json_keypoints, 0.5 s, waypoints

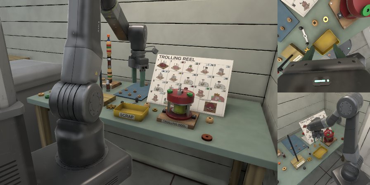R 442 107 162, 0 -1 -100, -31 -95 1, 65. Base. Camera -208 -483 417, 70 63 -33, 67 -74 2
{"arm": {"points": [441.7, 108.1, 281.8, 455.1, 147.2, 161.4, 428.7, 66.7, 162.2]}, "base": [0.0, 0.0, 0.000]}

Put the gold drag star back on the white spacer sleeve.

{"arm": {"points": [415.7, 182.0, 252.4, 384.3, 210.9, 132.5, 446.3, 153.2, 132.3]}}
